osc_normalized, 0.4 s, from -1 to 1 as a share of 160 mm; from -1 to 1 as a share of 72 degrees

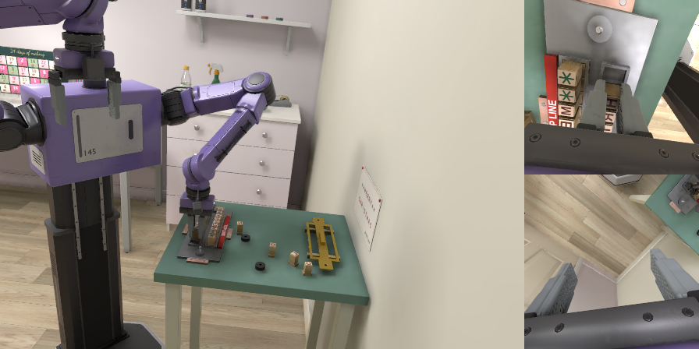R 391 -163 452, 0 0 -100, 0 100 0, 94. L 328 160 39, 0 0 -100, -75 -67 0, 18. Base. Camera 1153 -476 666, -63 68 -38, 71 70 10

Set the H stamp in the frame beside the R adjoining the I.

[0.000, 0.000, 0.000, 0.000, 0.000, 0.000, -1.00, 0.000, 0.000, 0.000, 0.000, 0.000, 0.000, 0.34, 0.000, 0.000, 0.000]
